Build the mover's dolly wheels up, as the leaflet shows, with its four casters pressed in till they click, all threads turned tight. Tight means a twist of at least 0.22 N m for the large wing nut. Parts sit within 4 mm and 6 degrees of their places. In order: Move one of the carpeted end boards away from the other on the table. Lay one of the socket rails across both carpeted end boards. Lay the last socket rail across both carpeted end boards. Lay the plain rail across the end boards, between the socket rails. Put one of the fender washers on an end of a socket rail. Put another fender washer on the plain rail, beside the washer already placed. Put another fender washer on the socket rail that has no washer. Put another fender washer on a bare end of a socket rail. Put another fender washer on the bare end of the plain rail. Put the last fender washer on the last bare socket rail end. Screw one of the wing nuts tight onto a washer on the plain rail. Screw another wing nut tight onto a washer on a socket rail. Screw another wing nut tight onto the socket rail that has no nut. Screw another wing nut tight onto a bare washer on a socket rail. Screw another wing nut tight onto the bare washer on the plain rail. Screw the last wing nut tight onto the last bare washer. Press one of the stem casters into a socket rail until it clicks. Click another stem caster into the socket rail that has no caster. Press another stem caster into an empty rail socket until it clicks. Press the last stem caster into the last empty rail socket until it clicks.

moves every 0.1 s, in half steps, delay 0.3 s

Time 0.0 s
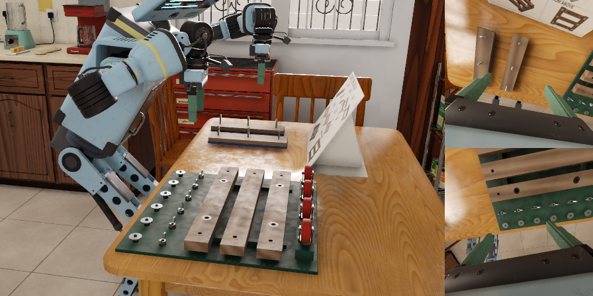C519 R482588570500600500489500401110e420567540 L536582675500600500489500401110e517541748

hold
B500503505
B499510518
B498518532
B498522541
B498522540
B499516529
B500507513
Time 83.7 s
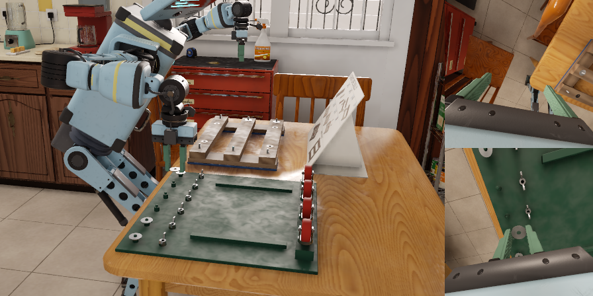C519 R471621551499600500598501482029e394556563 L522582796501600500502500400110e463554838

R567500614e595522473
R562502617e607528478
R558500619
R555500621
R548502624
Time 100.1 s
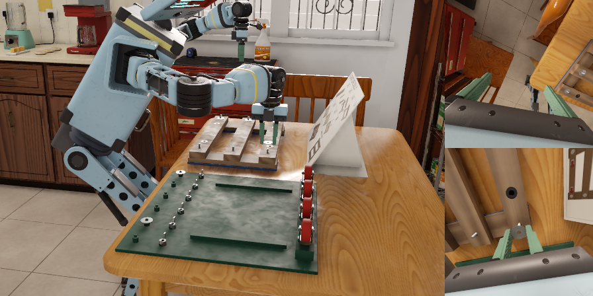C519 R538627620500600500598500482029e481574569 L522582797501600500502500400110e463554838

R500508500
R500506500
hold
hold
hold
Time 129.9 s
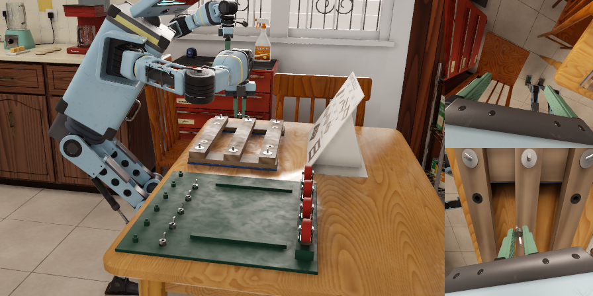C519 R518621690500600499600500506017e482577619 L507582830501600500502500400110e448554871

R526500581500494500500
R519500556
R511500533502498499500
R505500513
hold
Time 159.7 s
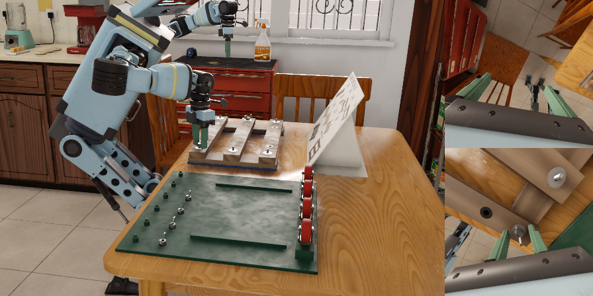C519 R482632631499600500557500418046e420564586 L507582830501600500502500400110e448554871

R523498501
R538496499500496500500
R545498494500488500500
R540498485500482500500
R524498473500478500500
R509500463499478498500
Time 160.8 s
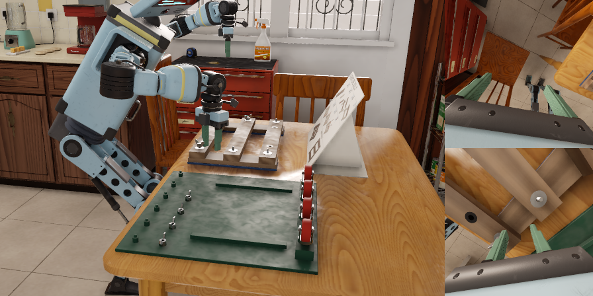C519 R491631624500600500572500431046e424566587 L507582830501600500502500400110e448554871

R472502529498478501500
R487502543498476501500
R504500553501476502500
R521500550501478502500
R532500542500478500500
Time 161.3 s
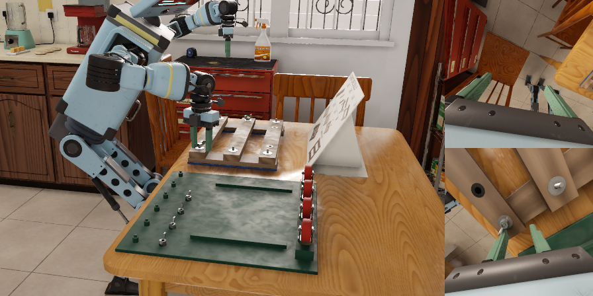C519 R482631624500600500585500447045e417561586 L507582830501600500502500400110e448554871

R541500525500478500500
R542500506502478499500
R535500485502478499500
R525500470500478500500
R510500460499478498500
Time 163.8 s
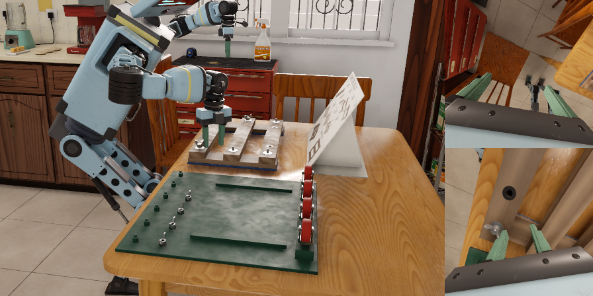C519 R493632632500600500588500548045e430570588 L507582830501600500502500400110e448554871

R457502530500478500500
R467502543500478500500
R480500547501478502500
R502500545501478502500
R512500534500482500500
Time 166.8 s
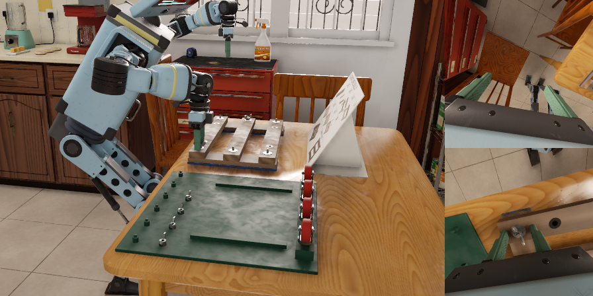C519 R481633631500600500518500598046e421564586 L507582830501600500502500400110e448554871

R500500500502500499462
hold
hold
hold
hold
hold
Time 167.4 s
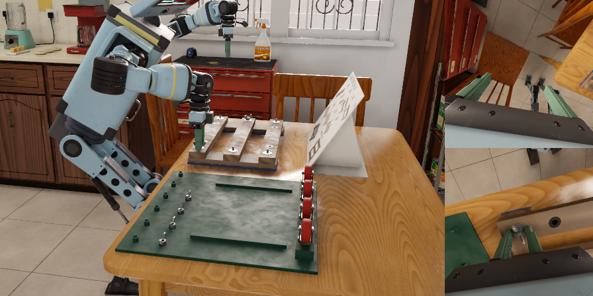C519 R481633631500600500518500598020e420563586 L507582830501600500502500400110e448554871

R500500500500512500500
R500500500500544500500
R500500500500576500500
R500500500500598500500
R501500502501610502500
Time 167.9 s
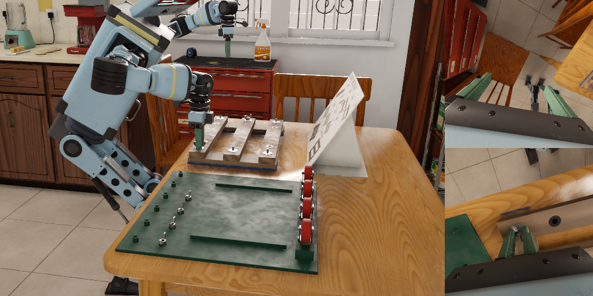C519 R481633631500600500525500597016e420563586 L507582830501600500502500400110e448554871

R501500502501612502500
R501500502500612500500
R501500502500612500500
R501500502500612500500
R501500502500614500500
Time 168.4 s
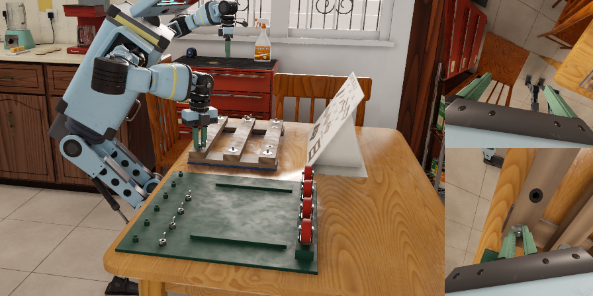C519 R481633631500600500593500536016e420563586 L507582830501600500502500400110e448554871

R501500502500610500500e499506498
R501500502500602500500
R501500502502594499500
R503500501502586499500
R503500501500578500500
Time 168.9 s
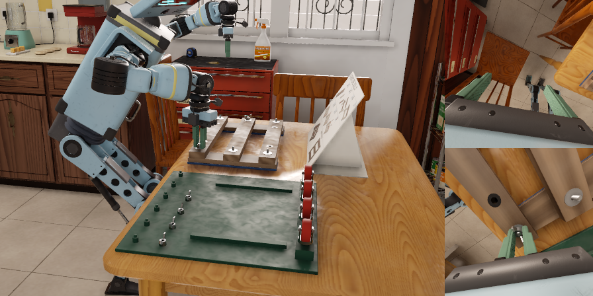C519 R481633631499600500579500439016e420564586 L507582830500600500502500400110e448554871

R500500500500568500500
R500500500500554500500
R500500500500540500500
R500500500500486500500
hold
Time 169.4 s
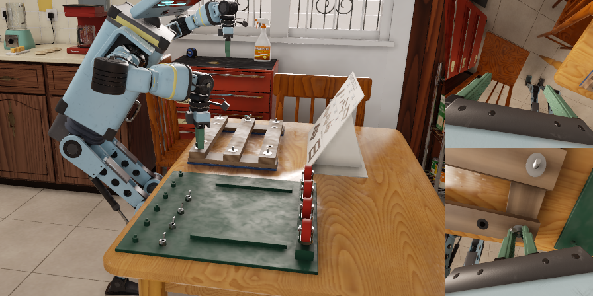C519 R481633631500600500522500403016e420564586 L507582830501600500502500400110e448554871

hold
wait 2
R500500500500498500518
hold
R500500500500500500500
hold
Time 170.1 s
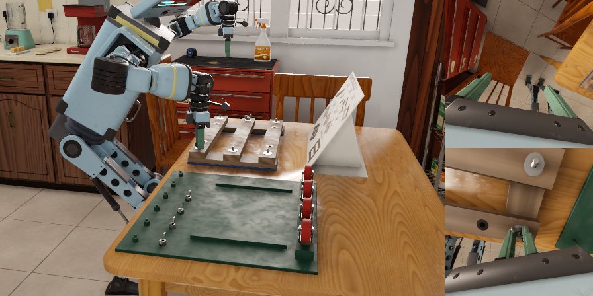C519 R481633631500600500524500403016e420564586 L507582830501600500502500400110e448554871

hold
hold
R500488500
R500474500
R499456498
R498446492
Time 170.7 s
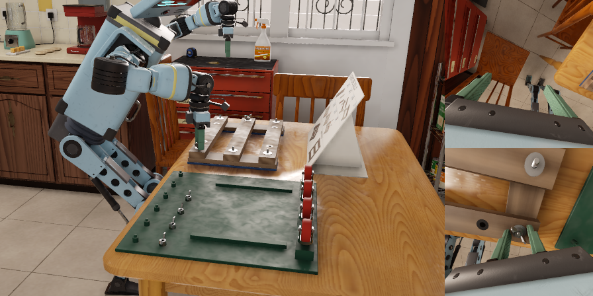C519 R481633631500600500525500403034e420564586 L507582830501600500502500400110e448554871

R498450476500494500500
R498462460500488500500
R497478445500476500500
R497490433500468500500
R495498421500464500500e460480506
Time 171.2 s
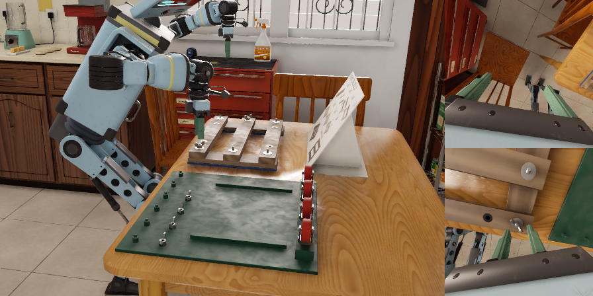C519 R481622629500600500527500404034e417560587 L507582830501600500502500400110e448554871

R496502413500464500500
R496506409500462500500
R496506409498462501500
R494506410498462501500
R495506412500462500500
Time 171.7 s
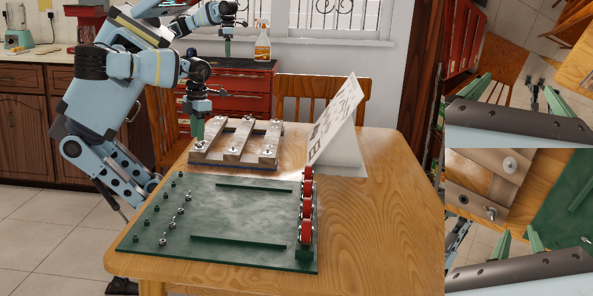C519 R480619610500600500552500415034e407554588 L507582830501600500502500400110e448555871

R497506411500464500500
R496504409497464499500e499508498
R496504409497462499500
R496506409500462500500
R496510413500462500500
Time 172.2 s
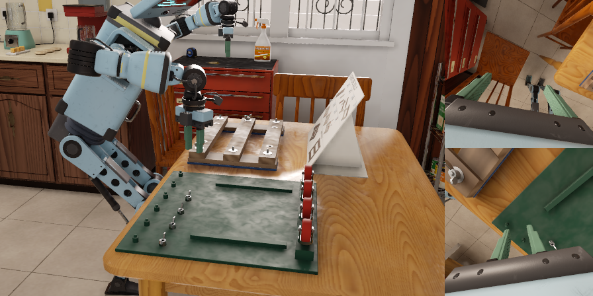C519 R479621585499600501578501438034e404552589 L507582830501600500502500400110e448555871

R496512418499464498500
R496518427497464499500
R499528439498466501500
R500544454498480501500
R501554468
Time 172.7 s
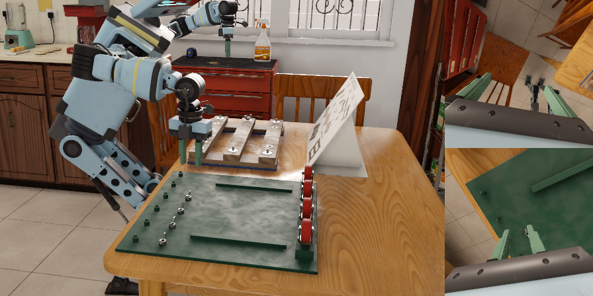C519 R478623561499600500595501468034e407555588 L507582830501600500502500400110e448554871

R499548482
R499532494
R499516498
hold
hold
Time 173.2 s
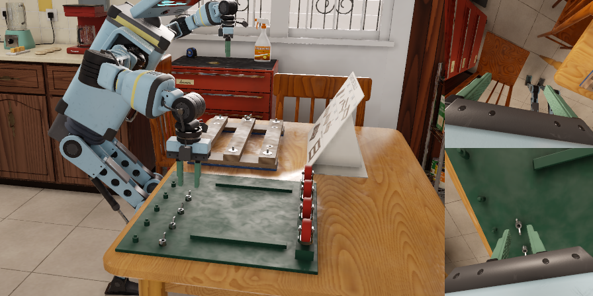C519 R477634550499600500599501483034e413559587 L507582830501600500502500400110e448554871

hold
hold
R500506500
R500516500
R500526500
R500530500
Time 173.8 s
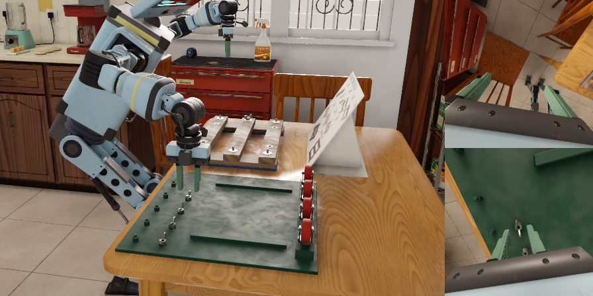C519 R477636550499600499598501483034e413560587 L507582830501600500502500400110e448554871

R500526500
R498520501
hold
R500504500
hold
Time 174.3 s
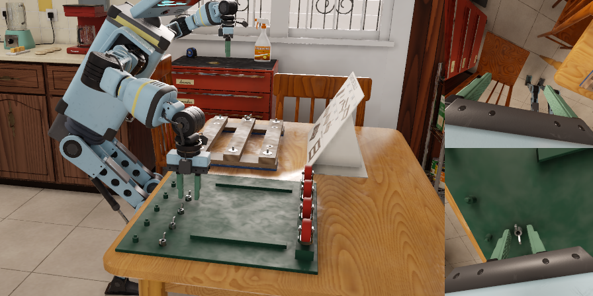C519 R477642550499600499598501483034e415561587 L507582830501600500502500400110e448554871

R500500500500500500475
hold
R500500500
hold
hold
hold
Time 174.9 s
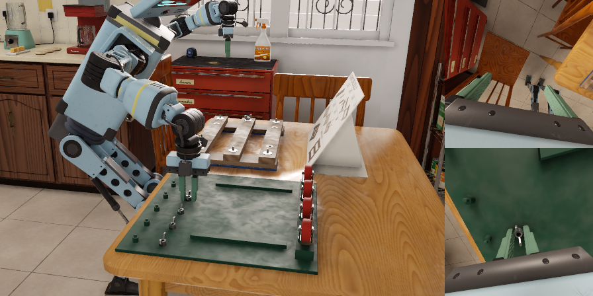C519 R477643550499600499598501483017e415561587 L507582830501600500502500400110e448554871

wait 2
R500488500
R500472500
R499448503
R501428506
R509422520
R518428538502498499500e483496502
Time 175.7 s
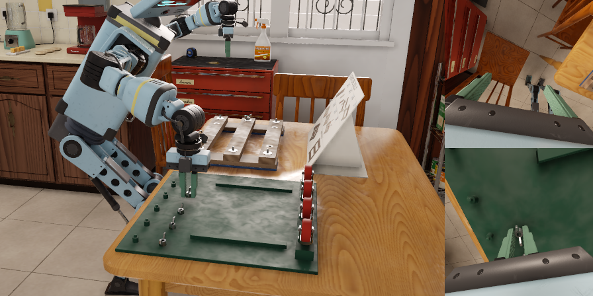C519 R477639550499600499598501483017e414561587 L507582830501600500502500400110e448554871

R529446562500496500500
R539468584500494500500
R549488601501494502500
R554498612503494501500
R556500618500494500500
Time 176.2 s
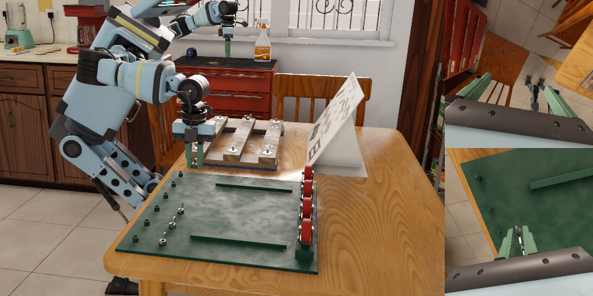C519 R482622560500600499599500484017e410558587 L507582830501600500502500400110e448555871

R555500618500494500500
R555500618502494499500
R556500615502494499500
R556500615500492500500
R556500615500492500500
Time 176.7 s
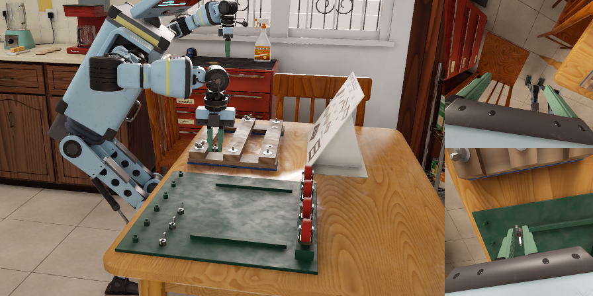C519 R496621591499600499599500490017e418562587 L507582830501600500502500400110e448554871

R556500618500494500500e593544524
R556500615500494500500e595538532
R557500617502494499500e601536543
R555502616502494499500e599534551
R556500618500494500500e599530560
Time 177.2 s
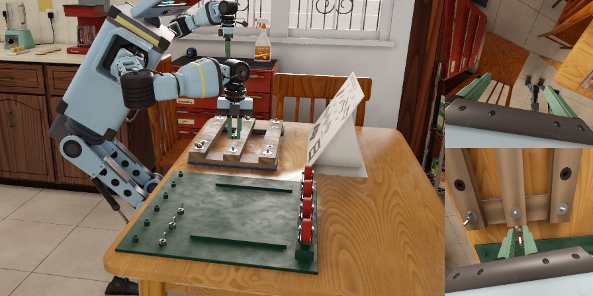C519 R512621622500600499600500496017e440574590 L507582830501600500502500400110e448554871

R556498615500494500500
R556500618500492500500e593512574
R556500618501492497500e585496576
R555500618501494497500e579494582
R557500617502494499500e576496593
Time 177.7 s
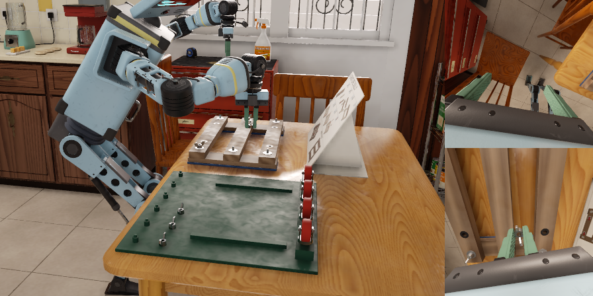C519 R527621653500600499600500502017e466583604 L507582830501600500502500400110e448554871

R556500618500494500500
R555498616499494498500
R554500614501494497500
R554500612502494499500
R547500598500494500500
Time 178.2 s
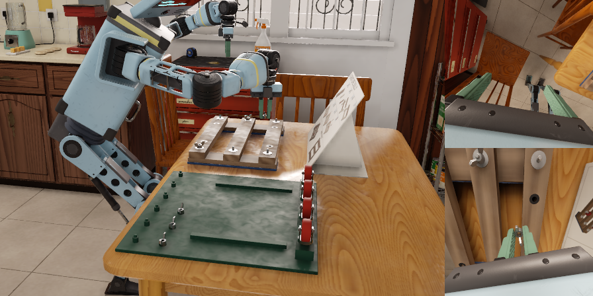C519 R542621685500600499600500508017e488582629 L507582830501600500502500400110e448554871

R537500580499494498500
R527500554501496497500
R517500532
R508502514
hold
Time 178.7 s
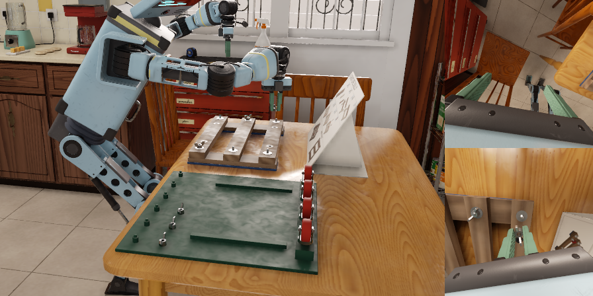C519 R554621711501600499599499513017e499579657 L507582830501600500502500400110e448554871

hold
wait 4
R502510499
R501520497
R499534498
R499540498501502502500
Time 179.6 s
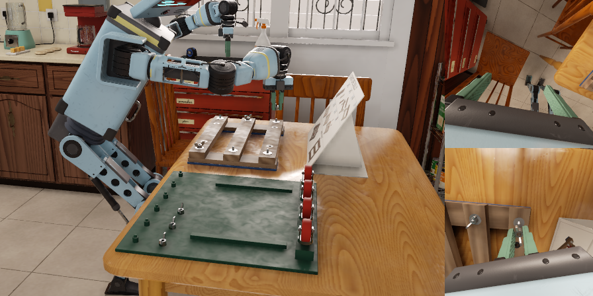C519 R556621714501600499599499514017e499578662 L507582830501600500502500400110e448554871

R501530497501514502500
R501516497500526500500e501500497
R500508500500532500500
R500506500500532500500
R500506500500528500500
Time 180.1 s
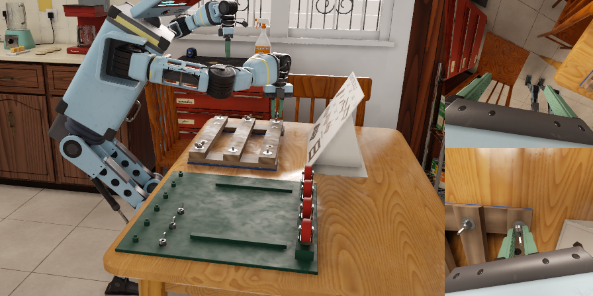C519 R556628713500600500600500509017e499582662 L507582830501600500502500400110e448554871

R500504500500520500500
R500500500500510500500
R500500500
hold
hold
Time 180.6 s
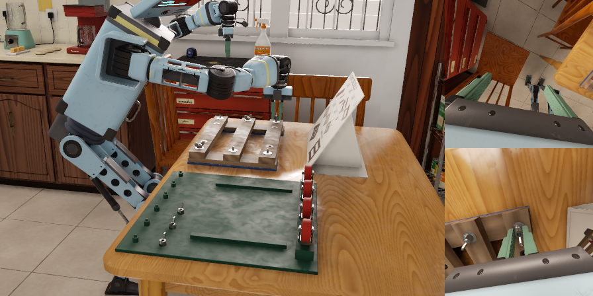C519 R556630713501600500599499484017e499583662 L507582830501600500502500400110e448554871

R500504500
R500506500
R500508500
R500508500500504500500
R500506500500520500500
R500502500500540500500
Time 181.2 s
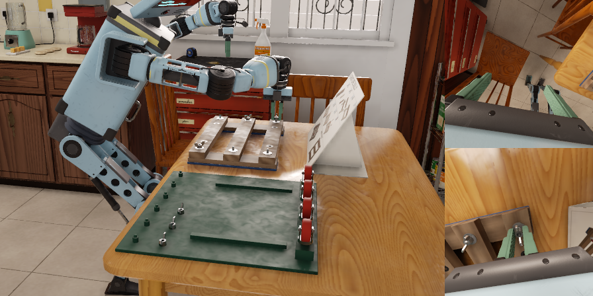C519 R556631713501600499598499482017e499583662 L507582830501600500502500400110e448554871

R500502500500564500500
R500502500500582500500
R500502500500582500500
R500502500500572500500
R500502500500544500500
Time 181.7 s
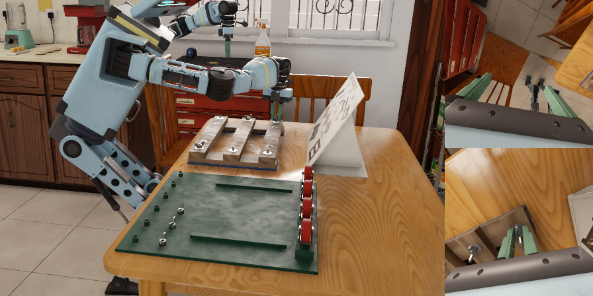C519 R556632713501600499589499455017e498584662 L507582830501600500502500400110e448554871

hold
hold
hold
R500502500500500500529
hold
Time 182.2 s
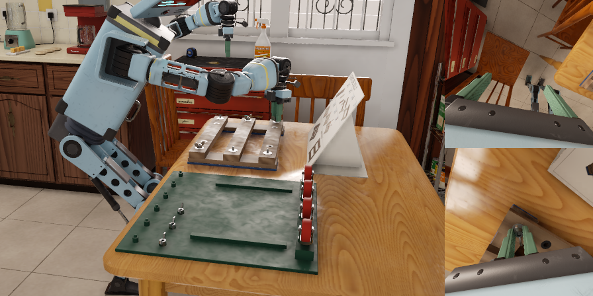C519 R556632713501600499557499418017e498586663 L507582830501600500502500400110e448554871

hold
hold
hold
hold
R490498499
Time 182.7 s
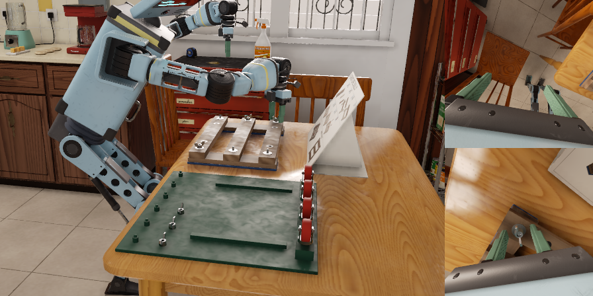C519 R556632713501600499557499418046e498586663 L507582830501600500502500400110e448554871

R470494496
R457494501500494500500
R455496506500486500500e495506473
R464500517498480501500
R478500530498478501500
R493500541501476502500
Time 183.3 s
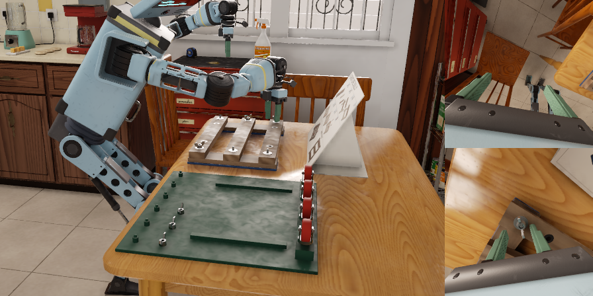C519 R550631713501600499558499419046e497588659 L507582830501600500502500400110e448554871

R511500542501476502500
R527500533500478500500
R536500524500478500500
R539500504500476500500
R534502483500476500500
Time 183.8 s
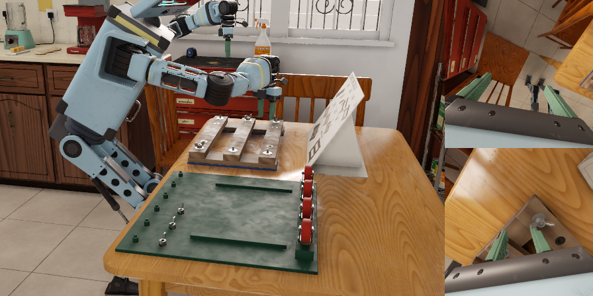C519 R546631720500600499573499432046e497588662 L507582830501600500502500400110e448554871

R525500466502478499500
R511500453502478499500
R494500448499478498500
R477500449499478498500
R466500459500478500500
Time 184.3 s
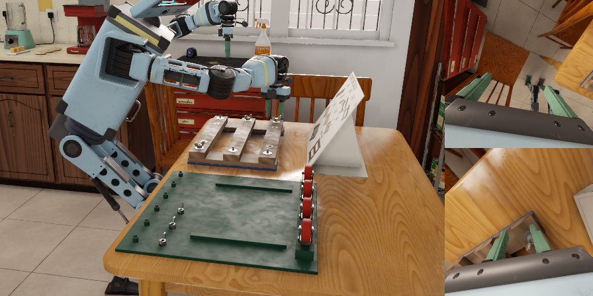C519 R555631720500600499586500449045e499584668 L507582830501600500502500400110e448554871

R460502476500478500500
R461502499498478501500
R466500517498478501500e500500491
R477500533501478502500
R492500543501478502500
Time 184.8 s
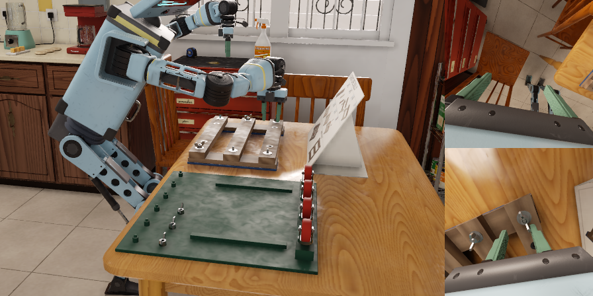C519 R549631709501600500595499468046e496587654 L507582830501600500502500400110e448554871

R508500544500476500500
R520500537500476500500
R531500519500478500500
R539500501500478500500
R540500481500478500500
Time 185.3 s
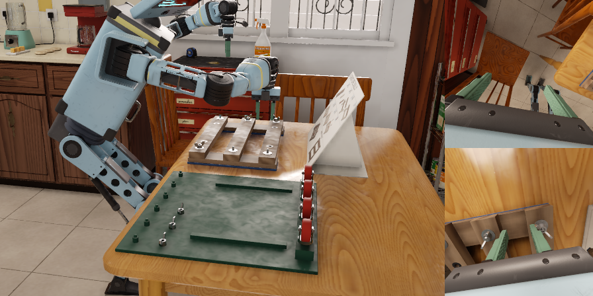C519 R545632717501600499599499488046e497587657 L507582830501600500502500400110e448555871

R532500462500478500500
R519500451501478497500
R504500445501478497500
R490500448500478500500
R474500462500478500500
